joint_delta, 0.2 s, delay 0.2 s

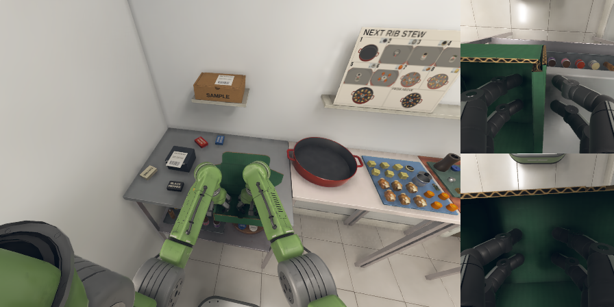R joints -25 -6 64 39 41 -120 -26, 490 -7 18, 0 1 -100, -2 100 1, 36, tips 18 -26 147, 18 26 147, -18 26 146, -18 -26 147. L joints -7 -26 70 59 43 -119 -40, 475 134 26, 11 -7 -99, -3 100 -7, 35, tips 18 25 147, 18 -26 147, -18 -26 147, -18 26 146. Torso joints 784. Base. Camera 107 14 752, 68 12 -72, 18 -98 0

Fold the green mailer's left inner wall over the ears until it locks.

R500500481501488521491520t500498500i500517504m500500501r500494502 L498503516494511480514501t500501500i500500499m500500500r500500500 T499 B500500500
